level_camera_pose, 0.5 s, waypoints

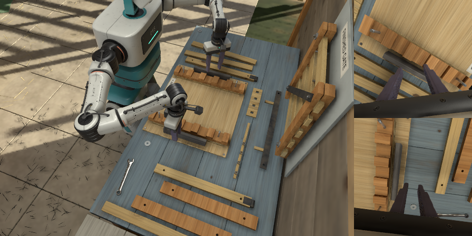R 0 895 557, 0 100 0, -37 0 -93, 26. L 200 931 1007, 0 100 -1, -95 0 -30, 56. Base. Camera 1023, 0 81 58, 100 0 0
R500724389500600500463500407026 L550733502500600499405500470056 B500500500

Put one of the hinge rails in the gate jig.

L560731504500600499405500531056
